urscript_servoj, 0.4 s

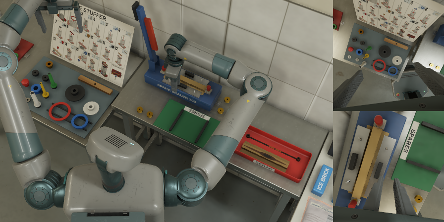R joints 99 39 -89 102 -82 95 -8, 605 -200 919, 0 0 -100, -95 32 0, 25. L joints 135 20 -125 56 -47 102 -153, 681 230 1192, 0 0 -100, 0 -100 0, 128. Torso joints 571. Base. Camera -488 -181 2447, 53 1 -85, 0 -100 -2
servoj([1.7312, 0.6805, -1.5480, 1.7748, -1.4296, 1.6614, -0.1473]) # right
rq_move(205) # right
servoj([2.3560, 0.3422, -2.1821, 0.9713, -0.8213, 1.7721, -2.6666]) # left
rq_move(0) # left
set_torso([0.571])
set_base([0.000, 0.000, 0.0000])

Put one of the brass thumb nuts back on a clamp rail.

servoj([1.6996, 0.5554, -1.5299, 1.9733, -1.4284, 1.6230, -0.4544]) # right
rq_move(183) # right
servoj([2.3548, 0.3440, -2.1826, 0.9768, -0.8220, 1.7675, -2.6643]) # left
set_torso([0.573])
